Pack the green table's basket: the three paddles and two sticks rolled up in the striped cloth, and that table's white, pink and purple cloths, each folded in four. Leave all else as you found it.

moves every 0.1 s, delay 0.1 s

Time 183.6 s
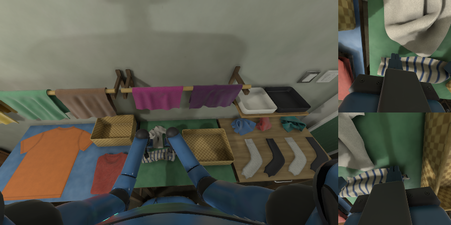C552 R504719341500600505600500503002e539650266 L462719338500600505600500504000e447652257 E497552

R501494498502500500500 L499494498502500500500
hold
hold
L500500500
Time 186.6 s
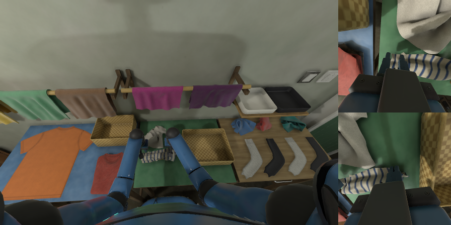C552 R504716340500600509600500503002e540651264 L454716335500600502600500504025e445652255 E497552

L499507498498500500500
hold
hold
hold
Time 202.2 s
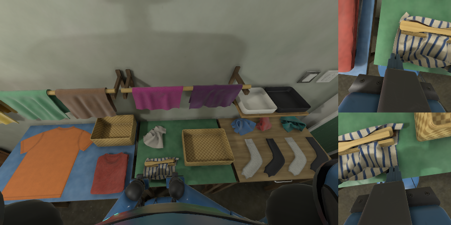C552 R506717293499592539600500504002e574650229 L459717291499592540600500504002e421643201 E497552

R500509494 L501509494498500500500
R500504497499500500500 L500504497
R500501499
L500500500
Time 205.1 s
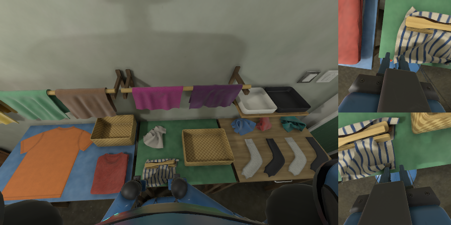C552 R509715288499595531600499505028e576649227 L456715286499595531600500504027e424642198 E497552

R495492507498489497500 L494493503
R494491507498487496500 L493492503500500500503
R494491507498486495500 L492492503
R493490508498485495500 L492492504
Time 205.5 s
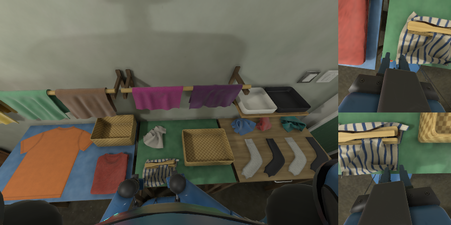C552 R507711291499596528597494522028e572650228 L454711288499595531600500503027e427641196 E497552

R493490509498485496500 L492491505
R493490510498484496503 L491490505
R492491509498483496500 L491491505
R492493509497484496500 L492492505
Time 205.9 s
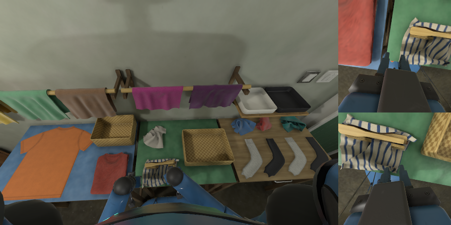C552 R503707295499597525588490546028e567651230 L450707290499595531600499504030e433641194 E497552

R493495509497484496500 L492494505
R492497509498484496500 L493495506
R491498509498485496500 L493495507500500501500
R491499509498485497500 L493496508
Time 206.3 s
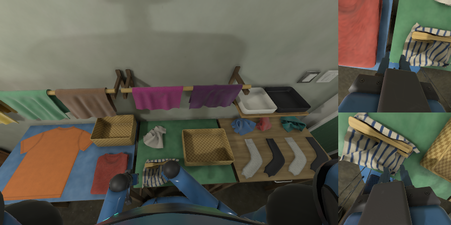C552 R500705299499598520573487567031e561653234 L446705292499595531600500503030e438642195 E497552

R491500510497484497500 L493497509
R490500510497483496500 L494497509499500500500
R489499510497483497500 L494497510
R488500510497483497500 L493497511499500500500
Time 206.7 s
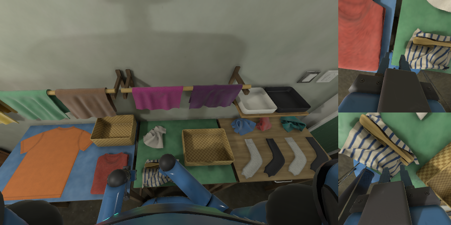C552 R495705304499599516553487584031e555654239 L444703296499595530600500503030e442644198 E497552

R488500511497483498500 L493497512499500500500
R488499511497483498500 L494498512499500500500
R489499510497483498500 L494498512499500500500
R489500509497484498500 L494498511498500500500
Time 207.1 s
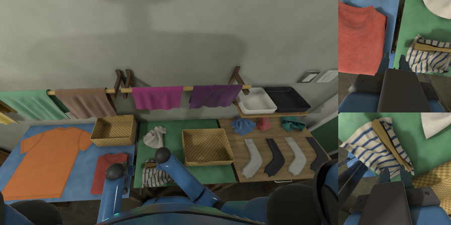C552 R490705309499599511529490595031e548654246 L441702302499596529600500503030e444647204 E497552

R490500509497485499500 L495498511
R490499509497486499500 L495498511499500500500
R491500507498487499500 L496498510
R493500506498489499500 L497498508499500500500
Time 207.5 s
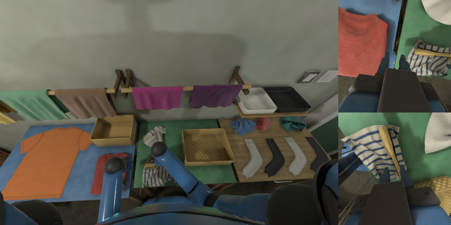C552 R486705313500600506506494600031e542653252 L438702307499596527600500503030e445649211 E497552

R494499505498491499500 L497499506
R495499504499493500500 L497499505
hold
R500500501
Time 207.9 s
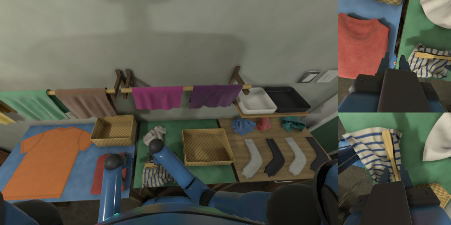C552 R483705315500600504493496600031e539652255 L437701309499597526600500503030e446650214 E497552

R500500500500500500500
hold
R500500500500500500497
R500505500499500500500
R499511499499500500494
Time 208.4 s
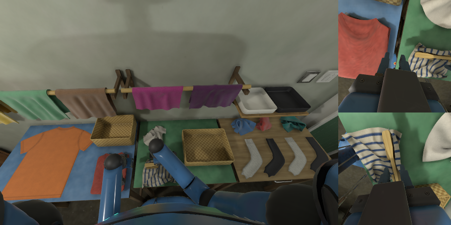C552 R483705315500600503493497600031e539652255 L437701309499597526600500503030e446650215 E497552

R499515498498500500500
R499516498498500500497
R499514498
R499511498499500500500
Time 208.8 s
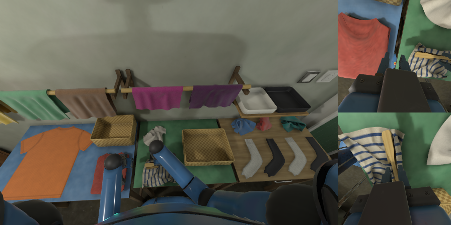C552 R483712314500600501493499600022e538652256 L437701309499597526600500503030e446650214 E497552

R500506499
hold
hold
R500500500
R500502500
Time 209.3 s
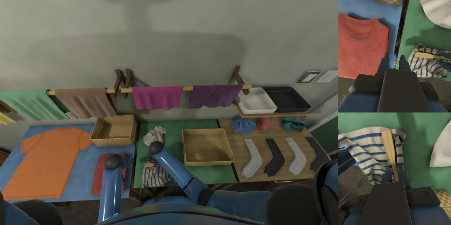C552 R483714314500600500493500600022e538652256 L437701309499597526600500503030e446650214 E497552

R500504500
R500504500
R500504500
R500504500
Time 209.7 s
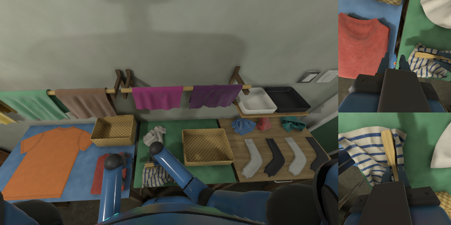C552 R483716314500600500493500600022e538652256 L437701309499597526600500503030e446650214 E497552

R500504500
R500504500
R500504500
hold
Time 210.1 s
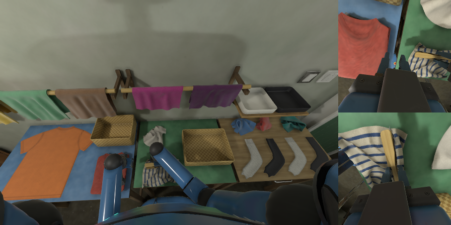C552 R483718314500600500493500600022e538652257 L437701309499597526600500503030e446650215 E497552

R500501500
hold
hold
hold
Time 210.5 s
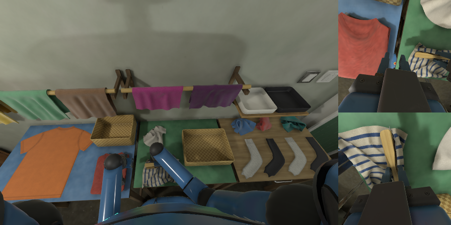C552 R483719314500600500493500600022e538652257 L437701309499597526600500503030e446650214 E497552

R500499500500500499478
hold
R500500500500500500500
R500500500
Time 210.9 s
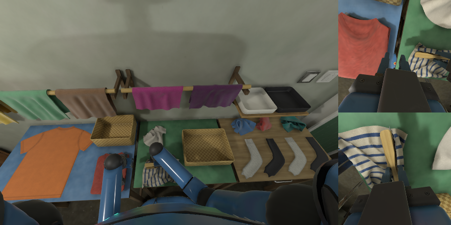C552 R483718314501600500493500600022e537652257 L437701309499597526600500503030e446650214 E497552

hold
hold
hold
hold
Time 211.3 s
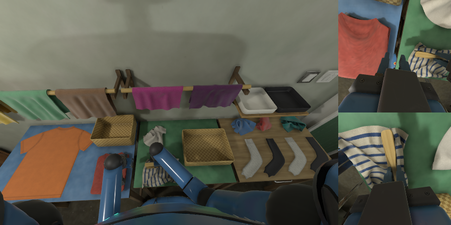C552 R483718314500600500493500600013e538652257 L437701309499597526600500503030e445650215 E497552

hold
hold
hold
hold
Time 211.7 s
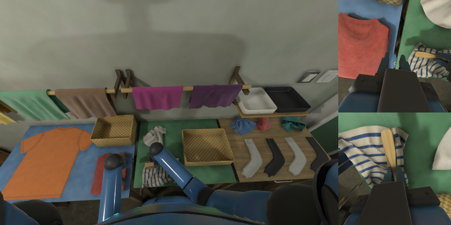C552 R483718314500600500493500600013e538652257 L437701309499597526600500503030e446650215 E497552

hold
hold
R500497500
R500494500
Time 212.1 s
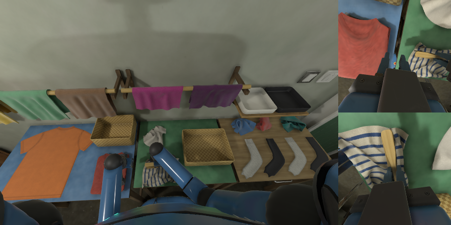C552 R483718314500600500493500600013e538652257 L437701309499597526600500503030e446650215 E497552

R500492500501500500500
R501491500
R501491500501500500500
R501494500
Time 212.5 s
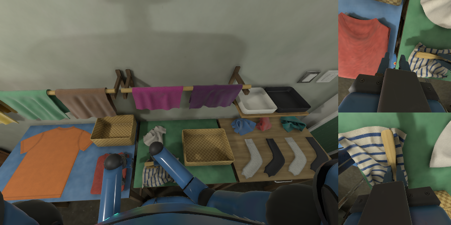C552 R483715314500600501493499600013e538652256 L437701309499597526600500503030e446650214 E497552

R500497500
hold
hold
hold
hold
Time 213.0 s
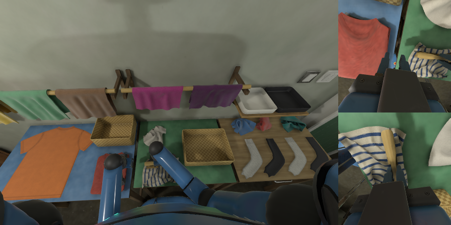C552 R483713314500600501493499600013e538652256 L437701309499597526600500503030e446650214 E497552

R508495489501501501500
R517491479502501501500
R522490477
R525492478501501500500
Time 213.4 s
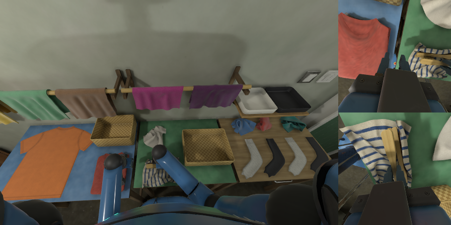C552 R487711309499600503494497600013e543653250 L437701309499597526600500503030e446650214 E497552

R527496484
R527499490500501500500
R529501493
R531502494
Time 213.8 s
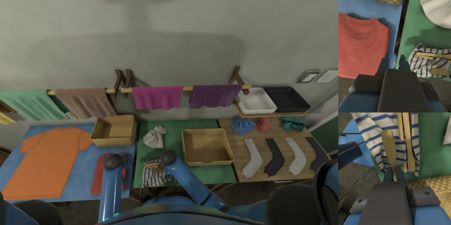C552 R499709302499600504495496600013e552654241 L437701309499597526600500503030e446650215 E497552

R533501495500501499500
R534501495 L500499500
R535502496
R535502498
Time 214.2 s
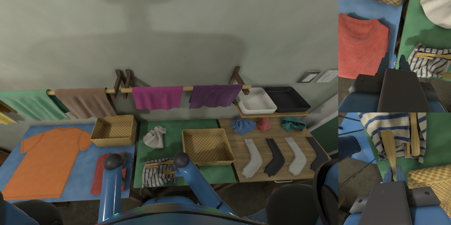C552 R514710299499600504496496600013e559653232 L437701309499597526600500503030e445650215 E497552

R534502500 L500500500
R533503500
R535504501
R537504502500500500500
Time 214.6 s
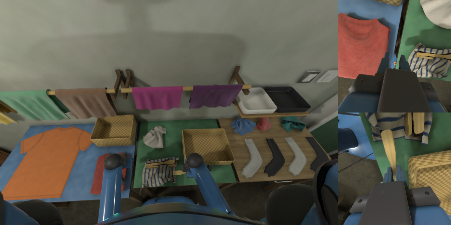C552 R530711299499600504496496600013e559651223 L437701309499597526600500503030e446650215 E497552

R539505502499500500500
R539506503499500499500
R537508503498500499500
R534508503
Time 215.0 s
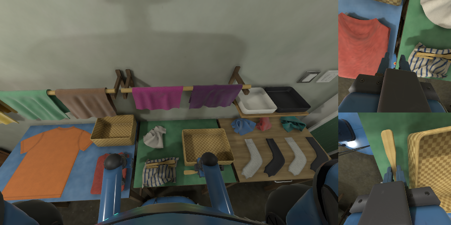C552 R547714299499600502496498600013e553650219 L437701309499597526600500503030e445650215 E497552

R527508503499500499500
R519508503
R511508501
R506507500
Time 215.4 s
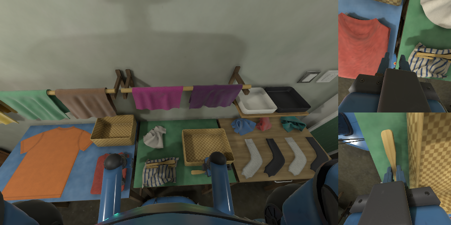C552 R558717300499600501496499600013e548651221 L437701309499597526600500503030e446650215 E497552

R503507500
R502506501
hold
hold
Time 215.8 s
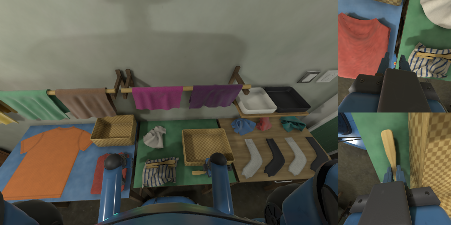C552 R559720300499600501496499600013e548651222 L437701309499597526600500503030e446650215 E497552

hold
R500501500
R500503500
R500503500
R500503500500501499500
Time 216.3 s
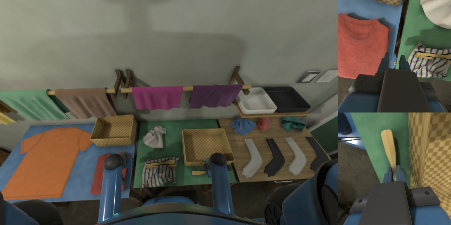C552 R559721300499600501496499600013e548651222 L437701309499597526600500503030e446650215 E497552

R500504500
R500504500499500500500
R500504500
R499504500
